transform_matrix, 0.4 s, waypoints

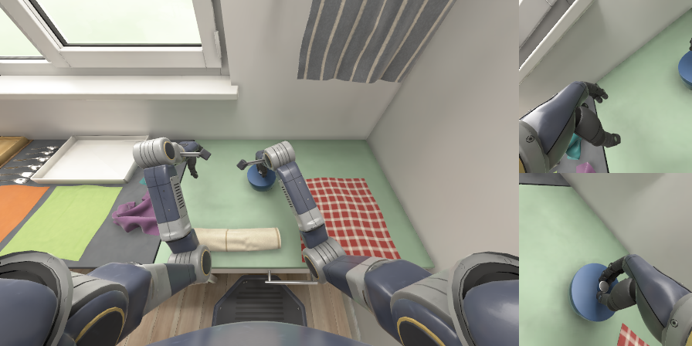R 535 -10 864, 0 0 -100, 97 26 0, 16, tips 15 31 124, 24 63 126, 7 61 125, -11 43 56, -22 42 51. L 519 229 928, 9 0 -100, -100 0 -9, 76, tips 15 -1 124, 24 -92 125, 6 -92 125, -10 -40 66, -21 -39 59. Base. Head 0 53. Camera 108 1 1419, 60 0 -80, 0 -100 0
right matrix: -0.259 0.966 -0.002 0.535 0.966 0.259 -0.004 -0.010 -0.004 -0.003 -1.000 0.864; gripper: 0.016; thumb: 0.015 0.031 0.124; index: 0.024 0.063 0.126; middle: 0.007 0.061 0.125; ring: -0.011 0.043 0.056; little: -0.022 0.042 0.051
left matrix: 0.002 -0.996 0.086 0.519 -1.000 -0.002 0.002 0.229 -0.002 -0.086 -0.996 0.928; gripper: 0.076; thumb: 0.015 -0.001 0.124; index: 0.024 -0.092 0.125; middle: 0.006 -0.092 0.125; ring: -0.010 -0.040 0.066; little: -0.021 -0.039 0.059
base: 0.000 0.000 0.000
head: 0.002 0.919

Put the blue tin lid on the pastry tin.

right matrix: -0.251 0.968 -0.002 0.535 0.968 0.251 -0.005 -0.010 -0.004 -0.003 -1.000 0.862; gripper: 0.001; thumb: 0.018 0.047 0.119; index: 0.022 0.053 0.122; middle: 0.006 0.056 0.123; ring: -0.011 0.043 0.055; little: -0.021 0.041 0.052
left matrix: -0.004 -0.996 0.085 0.519 -1.000 0.004 0.004 0.229 -0.004 -0.085 -0.996 0.928; gripper: 0.077; index: 0.024 -0.092 0.126; middle: 0.006 -0.093 0.125; ring: -0.010 -0.041 0.067
head: 0.015 0.915
